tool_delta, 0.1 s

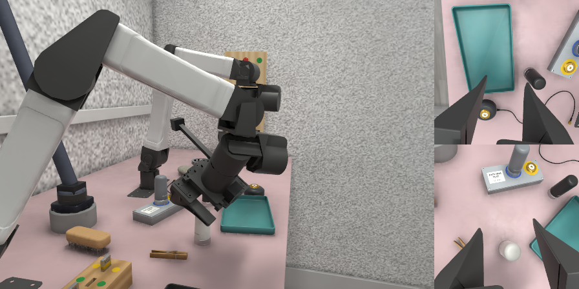R -62 202 588, -33 74 58, 60 -31 74, 75. L 49 176 747, -9 98 -17, -94 -3 34, 56. Camera 317, 0 18 98, 100 -2 0

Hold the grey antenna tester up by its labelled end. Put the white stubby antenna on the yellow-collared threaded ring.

R509496508503493486500 L500500500
